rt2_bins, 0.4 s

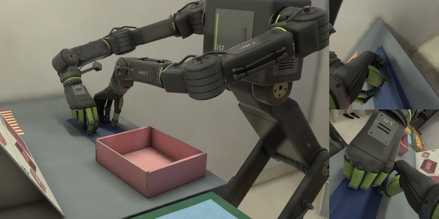R 477 -218 17, -5 1 -100, -3 100 2, 36, tips 14 22 124, 23 72 126, 6 73 125, -10 40 66, -22 39 59. L 399 -225 20, 14 0 -99, -3 100 0, 36, tips 15 -22 124, 21 -72 125, 4 -73 126, -12 -73 122, -28 -75 109. Base. Camera 888 835 438, -53 -79 -31, -84 54 3

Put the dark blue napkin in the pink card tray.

0 127 128 125 129 126 128 159 128 128 128 128 128 128 128 128 128 128 128 128 128 128 128 127 128 122 122 132 126 160 128 128 128 128 128 128 128 128 128 128 128 128 128 128 128 128 128 128
